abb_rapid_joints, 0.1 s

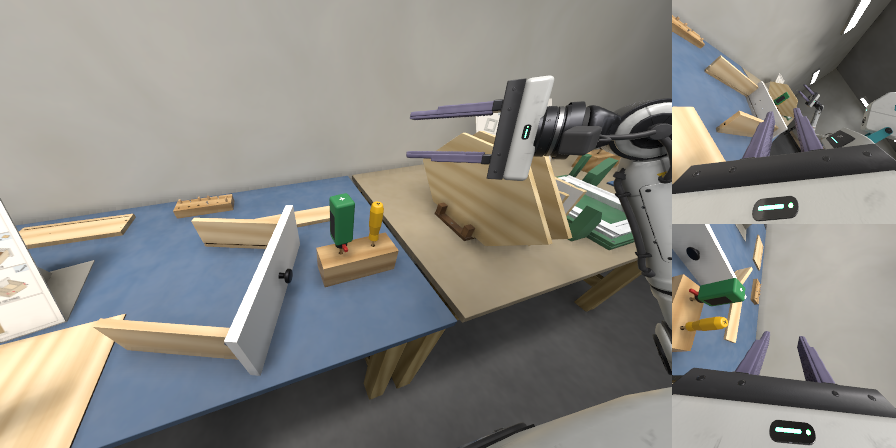R joints 15 58 24 122 -85 62 95, 497 -287 336, 76 61 -20, 33 -10 94, 52. L joints 107 101 -124 83 3 87 136, 371 407 211, 35 -94 5, -42 -11 90, 36. Torso joints 289. Base. Camera 151 -26 469, 73 -23 -64, -30 -95 0
T_ROB_R: MoveAbsJ [14.7,57.8,24.0,121.9,-85.2,61.9,95.4], vmax, fine, tool0;
T_ROB_R: g_MoveTo 52.3;
T_ROB_L: MoveAbsJ [107.0,100.8,-124.1,83.3,2.6,87.1,136.4], vmax, fine, tool0;
T_ROB_L: g_MoveTo 35.8;
Set_torso [289.1];
Set_base [0.0,0.0,0.0];

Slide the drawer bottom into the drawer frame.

T_ROB_R: MoveAbsJ [14.7,57.8,24.0,121.9,-85.3,61.9,95.4], vmax, fine, tool0;
T_ROB_L: MoveAbsJ [104.4,105.5,-126.9,81.7,8.5,88.8,134.5], vmax, fine, tool0;
